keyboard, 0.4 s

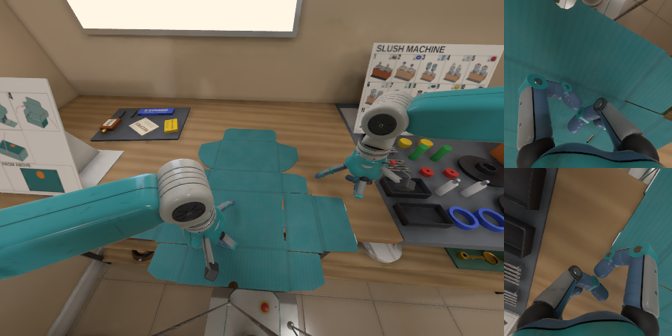R 281 381 260, 15 99 -7, -90 17 40, 61, tips 0 23 85, 19 0 91, 0 98 106, -19 0 91. L -94 413 133, 0 100 1, -42 1 -91, 61, tips 0 -23 85, 19 0 91, 0 -98 107, -19 0 91. Base. Head 4 49. Camera 1219, 0 76 65, 100 0 0

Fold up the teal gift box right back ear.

R> d6 f3 w34 q14 x1 L> d25 f24 s3 i6 q1 l1 x1
